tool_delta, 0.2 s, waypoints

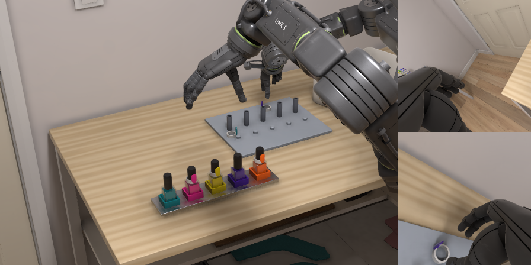R 167 922 1805, 0 100 0, 0 0 100, 38, tips 13 14 104, 20 64 106, 5 65 105, -8 34 56, -18 33 50. L 8 581 1114, 0 100 0, 100 0 2, 81, tips 13 10 103, 18 -89 104, 3 -90 105, -11 -90 102, -24 -88 86. Base. Camera 993, -2 51 86, 100 4 0

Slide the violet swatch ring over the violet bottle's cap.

R500500507500500500501t500499500r500500500l500500500 L500500500 B500500500
